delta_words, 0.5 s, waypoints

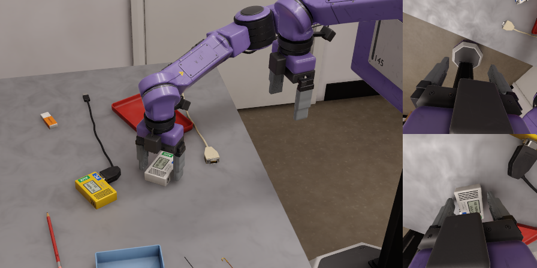R -71 988 1192, 0 100 0, -91 0 41, 79. L 197 772 1160, 0 100 0, -40 0 92, 94. Camera 1012, 1 60 80, 100 -2 0

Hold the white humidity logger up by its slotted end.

R down 9 tipaway 0 close 40 L right 0
